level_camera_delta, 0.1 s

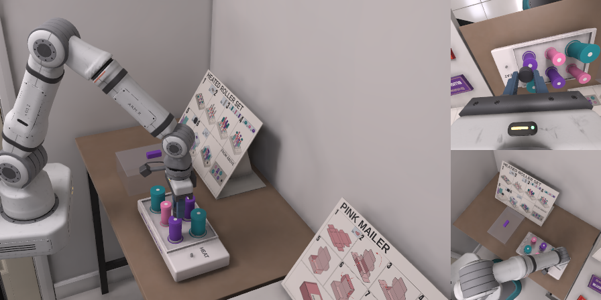R -79 921 1076, 0 100 1, -34 -1 94, 31. Base. Camera 1085, 3 56 83, 100 -5 0

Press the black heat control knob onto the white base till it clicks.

R527530460499492500469 B500500500
